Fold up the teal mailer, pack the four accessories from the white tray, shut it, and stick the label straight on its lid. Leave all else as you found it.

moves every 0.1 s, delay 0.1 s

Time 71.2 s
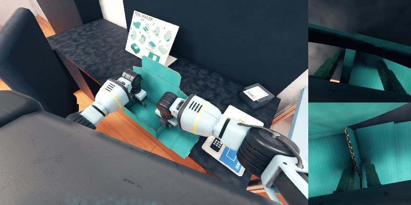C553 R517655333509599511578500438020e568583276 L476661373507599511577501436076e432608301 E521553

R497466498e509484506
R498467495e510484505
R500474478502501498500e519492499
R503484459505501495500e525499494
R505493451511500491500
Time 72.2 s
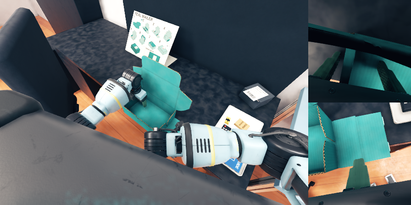C553 R517642302533586540577500437000e575583274 L476661373507599511577502436076e432608301 E521553

R496548484518501485500e457532485
R500546492518500486500e462535477
R510539509515500488500e481533473
R521531523511500491500e499527476
R525518527505499495500e511515486
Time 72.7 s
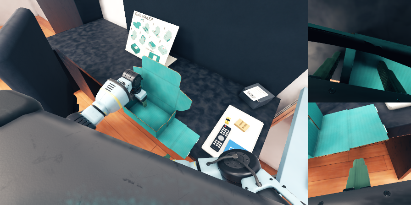C553 R518666296554555564576500435000e557600264 L477661373508599511577502436076e433608301 E521553

R521503523501499499500
R515482512502500504500
R510466500504500509500
R506460497505500511500e532484509
R503461499505500511500e526484508
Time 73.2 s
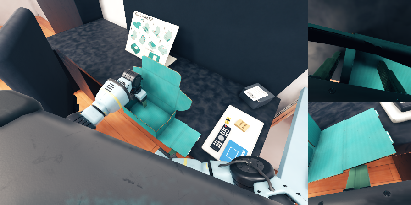C553 R527662303552551568576507436000e568601263 L477661373507599511577502436076e432608301 E521553

R498463503505500512500e521486506
R494464506505499513500e518486506
R491466510504498514500e515486506
R488468513503498514500e512487506
R483471516501497515500e509488506
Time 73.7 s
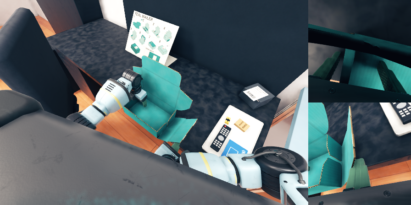C553 R525642304538556574573531439000e579593267 L477661373508599512577502436076e432608301 E521553

R480474519498495515500e508488505
R476479523495494515500e506489505
R477485522494493514500e504490505
R492496509495494511500
R510504495497496508500
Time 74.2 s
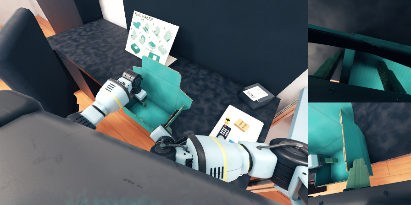C553 R514628314514567573567548443000e583586269 L477661373507599512577502436076e432608301 E521553

R518509489498496507500
R518510489498496506500
R514510492498497504500
R510508495498498503500e515498491
R505505498
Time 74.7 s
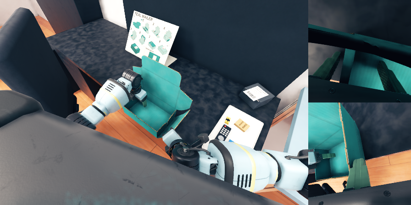C553 R521631309500571571565554446000e597587261 L476661373508599512577502436076e432608301 E521553

R501502501500500501500
hold
hold
R508503509497497502500
R516504516494494505500
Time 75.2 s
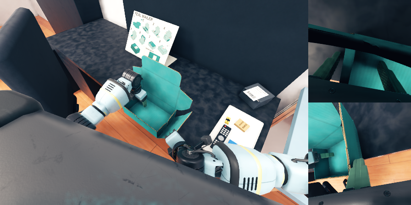C553 R522632308499571570564555446000e599586260 L477661373508599512577502436076e432608301 E521553

R522504523492492508500e531477489
R522502526489490511500e530471490
R517498527487490509500e520469498
R509494527487492505500e506470511
R496490528487495499500e487471526
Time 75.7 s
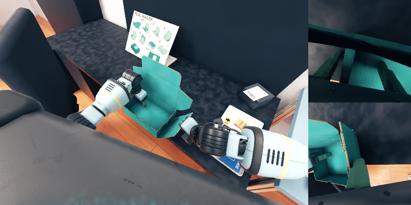C553 R531633319478580556565555447000e612574257 L476661373507599512577502436076e432608301 E521553

R485489528486497494500e470473537
R478489527485498491500
R476493523486498489500
R484496514491499493500
hold
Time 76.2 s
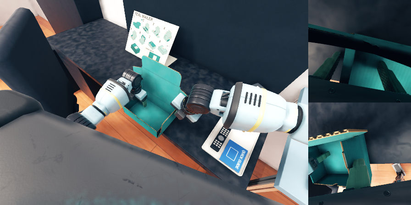C553 R523628332485594532573532440000e596561274 L477661373508599512577502436076e432608301 E521553

hold
R501501502
hold
R499502503500500500510
R498504504501500501509
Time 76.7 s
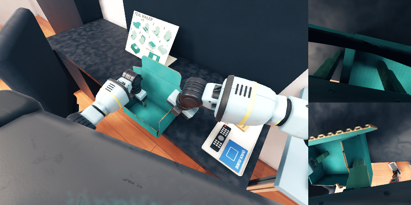C553 R522627333486595529574529439000e593561276 L477661373508599512577502436076e432608301 E521553

R497506505502500502521
R497507506502500502500
R496507506502500503523
R495508505502500503500
R495509505503500504517
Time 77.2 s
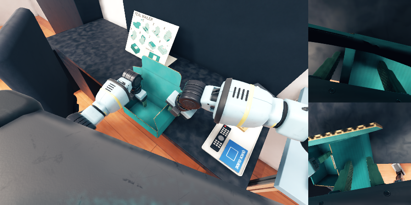C553 R520629334483593532573534440036e593563275 L477661373508599512577502436076e432608301 E521553

R496513505503500505500
R496516505504500505515
R496519505504500504500e501512496
R495519506502500503500e496510499
R495521506499500500500
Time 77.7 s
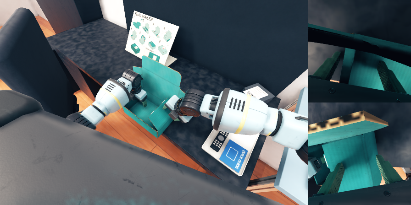C553 R518635337475589539569544443066e593569273 L477661373508599512577502436076e432608301 E521553

R495520506497500494493
R496517506495501488500
R498514505494502484493
R501513504494502483500
R503515503494502484496
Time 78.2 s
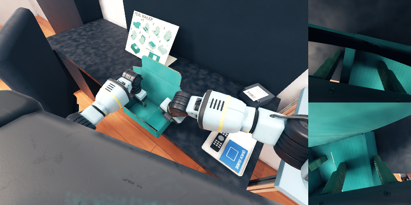C553 R515644339489593534574531440056e582571277 L477661373508599512577502436076e432608301 E521553

R503518502495501484500e465500508
R503522502496501484496e464503505
R503523502497501485500
R505519500499500489500 L499514499
R507510499501500494500 L499510499
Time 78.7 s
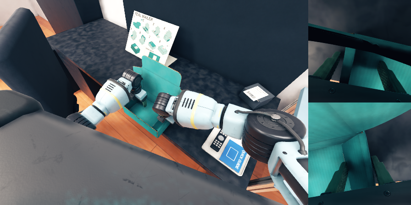C553 R517654339518595527577504437048e563572281 L477661373508599512577502436076e432608301 E521553

R509504497502500496479 L499507499
R510501497505500495500 L499503499
R509500497505500496482 L499502499502500502500
R507502497 L498502500
R504503498
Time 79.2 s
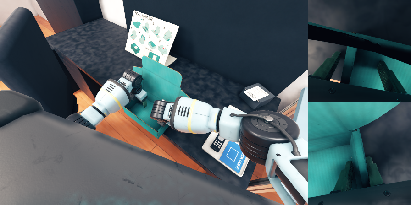C553 R520656337526591533577501437024e564573280 L477660372506599513577504436077e432608300 E521553

R502503498
hold
R502503498499500498490
hold
hold
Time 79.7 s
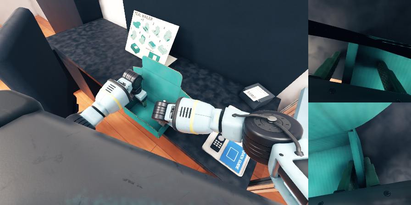C553 R521656337526591534577501437016e565573280 L476660372505599513577504436077e432608300 E521553

hold
hold
R501507499499500499494 L499501503504500496460
R502510499499500499504 L497499506508499492460
R501513499499499499507 L496498507509499491460
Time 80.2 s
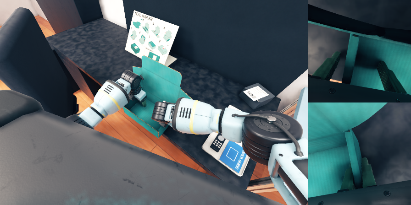C553 R521656337527590534577501437010e565573280 L476660373509598517577504436070e430609299 E521553

R502515499 L496497507509500490460
R502514500 L497496507509500490466
R503516500 L497497506508499491500
R503516500 L498499505504499494500
R503515501501499499500 L500501503501500498500
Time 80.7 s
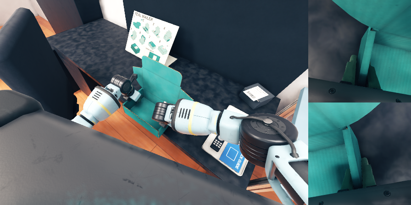C553 R521658337526591532578500437010e564575280 L474658377525591533578501438014e422613293 E521553

hold
hold
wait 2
L501500502
hold
hold
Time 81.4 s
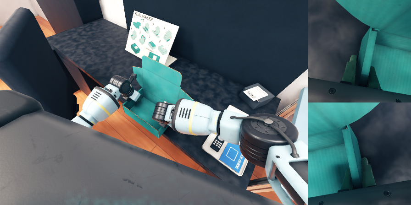C553 R521659337525591531578500437010e564575280 L474658377526591533578500437014e422613292 E521553

hold
R504506501502499498490e499499501 L501500501500500500486
R504499501 L501499501
R503491501 L499491502
R503484501 L498485501
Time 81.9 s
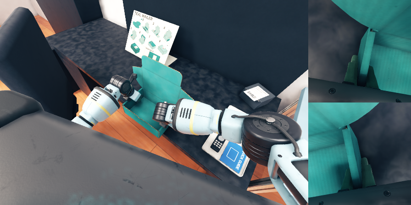C553 R522657336526591532578500437009e565574279 L475657376526591533578500437009e421613291 E521553

R506488500501498499500 L501488497499498500500
R512497499500496499500 L504497493499496500500
R519501498500494499500 L509501488499494501500
R524501498500492499500 L513500485499492501500
R526501499500491500500e526492496 L514500482498491500500
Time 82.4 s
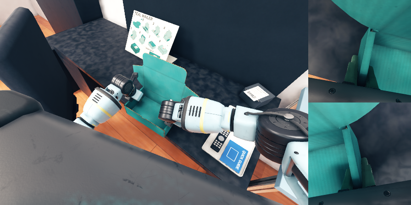C553 R528653336524591534582500443009e571570280 L478653372524590536583501444009e422614289 E521553

R525501499500491499500e524491496 L515501482498491500500
R525502498500491499500e524493494 L515501482499492500500
R525502498500491499500e524494493 L515501482499492500500
R525501499501491499500e523494492 L515499483499492500500
R524501499500492500500e521495492 L514500483498492500500
